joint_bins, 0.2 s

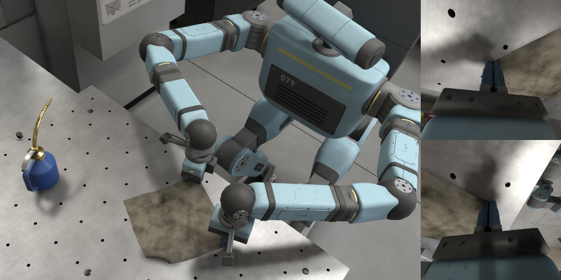R joints 101 16 -88 77 -81 97 133, 657 -37 891, 1 0 -100, -94 -33 -1, 1. L joints 100 19 -89 62 97 -98 -115, 745 139 891, 0 0 -100, 35 -94 0, 2. Torso joints 18. Camera 1238 358 1864, -55 -35 -76, -63 77 10

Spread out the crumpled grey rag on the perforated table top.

128 127 128 125 128 128 127 0 128 126 128 126 128 128 128 0 128
